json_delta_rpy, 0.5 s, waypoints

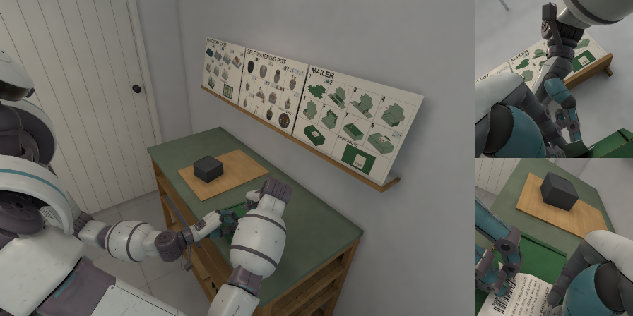R 683 -114 100, -1 0 -100, 30 95 -1, 0, tips 22 46 153, 25 70 155, 9 55 93. L 598 -101 102, 86 -8 -50, -50 4 -87, 0, tips 22 -47 153, 30 -63 155, 6 -66 154. Base. Camera 220 -685 866, 47 69 -55, 83 -56 -1

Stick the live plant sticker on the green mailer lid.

{"right": {"position": {"x": -1.0, "y": 0.0, "z": -14.7}, "rotation": {"roll": -0.1, "pitch": -0.5, "yaw": 0.0}, "thumb": {"thumb_x": 0.0, "thumb_y": 0.7, "thumb_z": -0.5}, "index": {"index_x": -0.1, "index_y": 0.5, "index_z": 0.2}, "middle": {"middle_x": -0.8, "middle_y": 0.0, "middle_z": 0.1}}, "left": {"position": {"x": 0.1, "y": 0.2, "z": 0.3}, "thumb": {"thumb_x": 0.9, "thumb_y": -6.2, "thumb_z": -1.8}, "index": {"index_x": -0.3, "index_y": 3.5, "index_z": -1.2}, "middle": {"middle_x": 0.3, "middle_y": 2.7, "middle_z": -1.1}}, "base": {"forward": 0.1, "left": 0.0, "turn_left": 0.0}}
